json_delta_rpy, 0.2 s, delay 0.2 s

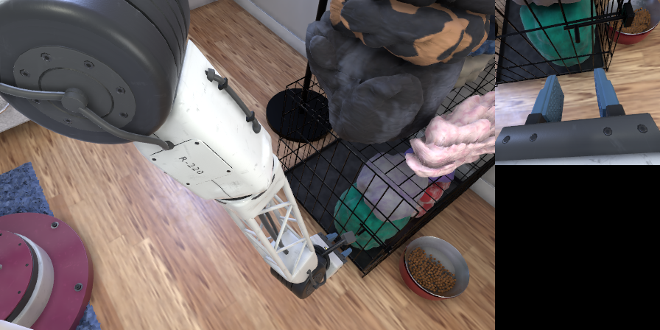R 1000 229 288, 59 60 -54, 71 -70 0, 42. Camera 810 -130 1138, -9 56 -82, 99 16 1

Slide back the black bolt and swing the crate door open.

{"arm": {"position": {"x": 22.8, "y": 17.0, "z": -7.5}}}
